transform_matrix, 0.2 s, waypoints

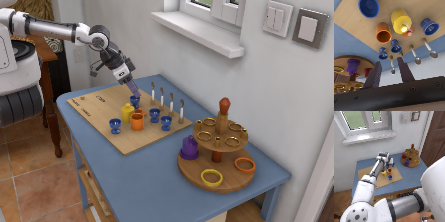R 662 120 164, 44 -23 -87, 47 88 0, 38. Base. Camera 96 -630 644, 59 62 -51, 73 -68 3
matrix: -0.766 0.469 0.440 0.662 0.407 0.883 -0.232 0.120 -0.497 0.001 -0.868 0.164; gripper: 0.038
base: 0.000 0.000 0.000

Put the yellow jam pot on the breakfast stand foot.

matrix: -0.745 0.512 0.426 0.663 0.445 0.859 -0.255 0.127 -0.497 0.000 -0.868 0.162; gripper: 0.063
